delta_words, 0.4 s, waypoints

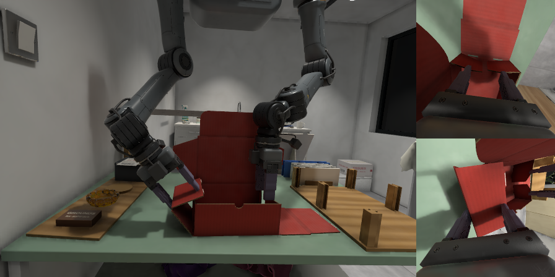R -56 216 537, 62 77 11, 77 -63 6, 68. L 165 211 577, 1 100 -1, 7 -1 -100, 63. Base. Camera 1100, 1 12 99, 100 -4 0

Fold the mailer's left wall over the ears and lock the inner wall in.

R right 31 up 2 away 15 tipaway 3 ccw 3 tipleft 12 close 7 L right 2 down 9 away 1 tipaway 0 open 1 B500500500
